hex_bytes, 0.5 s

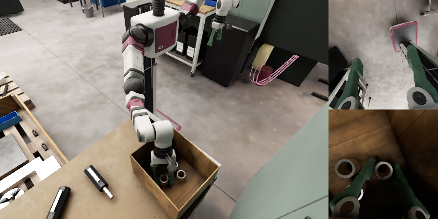R 23 678 265, 5 89 -46, -99 0 -10, 35. L 339 509 1086, 0 100 0, -68 0 -74, 100. Camera 1608, 3 73 68, 100 -4 0

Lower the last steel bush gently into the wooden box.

7FA7FF82F800800800FFF801801800800800801000
